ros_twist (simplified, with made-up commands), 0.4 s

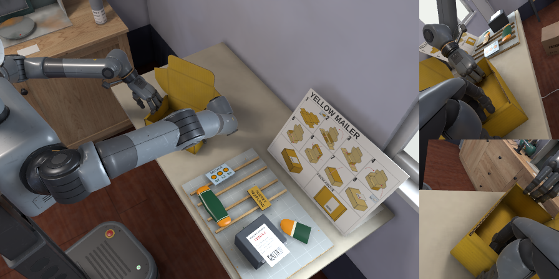R 576 -105 877, 6 -11 -99, -35 93 -13, 3, tips 16 22 125, 23 42 114, 6 42 112, -12 39 103. L 508 113 936, 5 -3 -100, -29 96 -5, 34, tips 16 -20 123, 26 -73 125, 6 -69 121, -15 -73 121. Base. Camera 21 -731 2019, 41 42 -81, 71 -70 0

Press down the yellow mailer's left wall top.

right_twist: {linear: {x: 0.000, y: 0.000, z: 0.000}, angular: {x: 0.00, y: 0.00, z: 0.00}}
right_gripper: {position: 0.001}
right_thumb: {thumb_x: 0.000, thumb_y: 0.000, thumb_z: 0.000}
right_index: {index_x: 0.000, index_y: 0.000, index_z: 0.000}
right_middle: {middle_x: 0.000, middle_y: 0.000, middle_z: 0.000}
right_ring: {ring_x: 0.000, ring_y: 0.000, ring_z: 0.000}
left_twist: {linear: {x: -0.002, y: -0.007, z: 0.079}, angular: {x: -0.01, y: 0.00, z: 0.06}}
left_gripper: {position: 0.043}
left_thumb: {thumb_x: 0.000, thumb_y: 0.000, thumb_z: 0.000}
left_index: {index_x: 0.000, index_y: 0.000, index_z: 0.000}
left_middle: {middle_x: 0.000, middle_y: -0.006, middle_z: 0.000}
left_ring: {ring_x: 0.000, ring_y: 0.000, ring_z: 0.000}
cmd_vel: {linear: {x: 0.000, y: 0.000}, angular: {z: 0.000}}
